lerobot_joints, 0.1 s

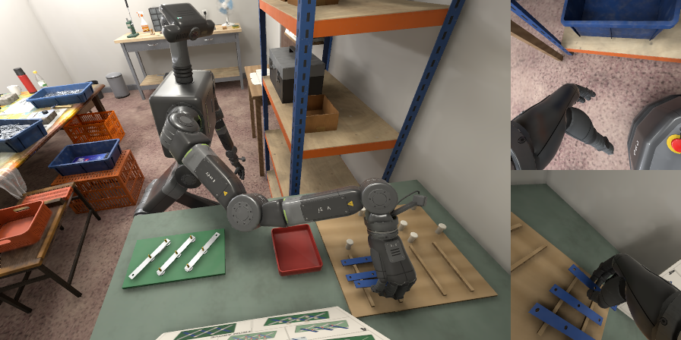R joints 61 45 -20 61 10 -96 62, 560 -603 900, 0 0 -100, 20 -98 0, 12, tips 16 32 125, 21 60 125, 4 58 126, -13 55 122, -28 55 109. L joints -1 42 -62 47 57 -6 65, 103 400 347, -26 -48 -84, -57 -62 53, 96, tips 15 12 123, 21 -106 124, 4 -106 125, -13 -107 122, -28 -104 102. Torso joints 240. Base. Camera 280 -843 1472, -3 76 -65, 100 -2 -6
{"right_j1.pos": 61.0, "right_j2.pos": 45.0, "right_j3.pos": -20.3, "right_j4.pos": 60.8, "right_j5.pos": 10.3, "right_j6.pos": -96.0, "right_j7.pos": 62.2, "right_grip.pos": 13, "right_thumb_x.pos": 15.6, "right_thumb_y.pos": 32.0, "right_thumb_z.pos": 124.6, "right_index_x.pos": 21.4, "right_index_y.pos": 60.5, "right_index_z.pos": 125.4, "right_middle_x.pos": 3.7, "right_middle_y.pos": 57.8, "right_middle_z.pos": 125.8, "right_ring_x.pos": -12.5, "right_ring_y.pos": 55.3, "right_ring_z.pos": 121.9, "right_little_x.pos": -27.7, "right_little_y.pos": 55.3, "right_little_z.pos": 108.8, "left_j1.pos": -1.1, "left_j2.pos": 41.8, "left_j3.pos": -62.2, "left_j4.pos": 47.2, "left_j5.pos": 56.8, "left_j6.pos": -6.4, "left_j7.pos": 64.8, "left_grip.pos": 100, "left_thumb_x.pos": 15.1, "left_thumb_y.pos": 12.0, "left_thumb_z.pos": 123.1, "left_index_x.pos": 21.1, "left_index_y.pos": -105.7, "left_index_z.pos": 124.2, "left_middle_x.pos": 4.0, "left_middle_y.pos": -106.2, "left_middle_z.pos": 125.3, "left_ring_x.pos": -12.5, "left_ring_y.pos": -106.9, "left_ring_z.pos": 121.5, "left_little_x.pos": -28.1, "left_little_y.pos": -104.4, "left_little_z.pos": 102.2, "t1.pos": 239.9, "forward.pos": 0.0, "left.pos": 0.0, "turn_left.pos": 0.0}

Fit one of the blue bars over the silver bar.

{"right_j1.pos": 59.7, "right_j2.pos": 43.1, "right_j3.pos": -21.8, "right_j4.pos": 69.9, "right_j5.pos": 9.1, "right_j6.pos": -107.1, "right_j7.pos": 70.7, "right_grip.pos": 0, "right_thumb_x.pos": 15.4, "right_thumb_y.pos": 39.1, "right_thumb_z.pos": 122.7, "right_index_x.pos": 21.2, "right_index_y.pos": 56.9, "right_index_z.pos": 124.4, "right_middle_x.pos": 3.9, "right_middle_y.pos": 54.8, "right_middle_z.pos": 124.7, "right_ring_x.pos": -12.4, "right_ring_y.pos": 55.1, "right_ring_z.pos": 121.6, "right_little_x.pos": -27.7, "right_little_y.pos": 55.3, "right_little_z.pos": 108.8, "left_j1.pos": -1.0, "left_j2.pos": 41.8, "left_j3.pos": -62.3, "left_j4.pos": 47.1, "left_j5.pos": 56.9, "left_j6.pos": -6.4, "left_j7.pos": 64.8, "left_grip.pos": 100, "left_thumb_x.pos": 15.1, "left_thumb_y.pos": 12.0, "left_thumb_z.pos": 123.1, "left_index_x.pos": 21.1, "left_index_y.pos": -105.7, "left_index_z.pos": 124.2, "left_middle_x.pos": 4.0, "left_middle_y.pos": -106.2, "left_middle_z.pos": 125.3, "left_ring_x.pos": -12.5, "left_ring_y.pos": -106.9, "left_ring_z.pos": 121.5, "left_little_x.pos": -28.1, "left_little_y.pos": -104.4, "left_little_z.pos": 102.2, "t1.pos": 239.9, "forward.pos": -0.2, "left.pos": 0.1, "turn_left.pos": 0.0}
